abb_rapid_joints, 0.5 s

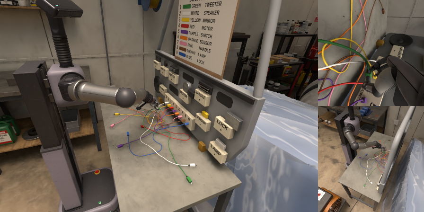R joints 93 44 67 109 36 40 -173, 563 -67 109, 61 -32 -72, 32 94 -14, 4, tips 14 27 91, 15 48 93, 5 38 53, -8 36 47. Torso joints 809. Base. Camera 177 -981 673, 34 81 -48, 93 -37 3
MoveAbsJ [93.4,44.5,66.6,108.6,35.9,39.6,-173.2], vmax, fine, tool0;
g_MoveTo 3.6;
Set_thumb [14.2,26.7,90.9];
Set_index [15.5,48.3,93.2];
Set_middle [5.4,37.6,53.1];
Set_ring [-8.2,35.7,47.1];
Set_torso [808.7];
Set_base [0.0,0.0,0.0];

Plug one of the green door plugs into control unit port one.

MoveAbsJ [111.7,13.6,40.7,89.6,45.2,12.8,-162.1], vmax, fine, tool0;
g_MoveTo 0.0;
Set_thumb [17.5,50.3,75.5];
Set_index [20.5,25.4,74.1];
Set_ring [-8.1,35.8,47.0];
Set_torso [807.2];
Set_base [0.2,0.0,0.0];
